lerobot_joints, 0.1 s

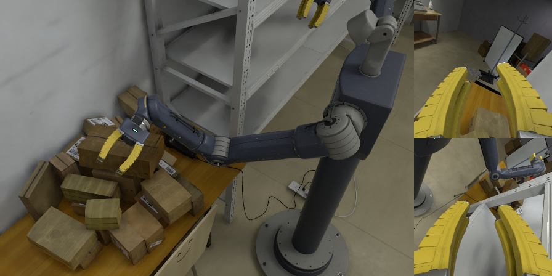R joints 83 90 -47 134 -54 79 -102, 305 -267 572, 8 84 -54, 72 33 61, 47. L joints 55 5 21 90 72 88 35, 611 654 525, -2 99 -10, 87 7 48, 47. Camera 44 1141 1445, 30 -58 -76, -89 -45 0
{"right_j1.pos": 82.8, "right_j2.pos": 89.6, "right_j3.pos": -46.9, "right_j4.pos": 134.0, "right_j5.pos": -54.4, "right_j6.pos": 78.6, "right_j7.pos": -102.5, "right_grip.pos": 42, "left_j1.pos": 55.0, "left_j2.pos": 5.2, "left_j3.pos": 21.4, "left_j4.pos": 90.4, "left_j5.pos": 71.8, "left_j6.pos": 88.3, "left_j7.pos": 35.1, "left_grip.pos": 42}

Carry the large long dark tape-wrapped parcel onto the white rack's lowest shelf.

{"right_j1.pos": 78.7, "right_j2.pos": 94.9, "right_j3.pos": -50.8, "right_j4.pos": 134.7, "right_j5.pos": -50.5, "right_j6.pos": 73.6, "right_j7.pos": -100.7, "right_grip.pos": 42, "left_j1.pos": 51.3, "left_j2.pos": 8.0, "left_j3.pos": 18.1, "left_j4.pos": 90.5, "left_j5.pos": 77.0, "left_j6.pos": 83.1, "left_j7.pos": 37.5, "left_grip.pos": 42}
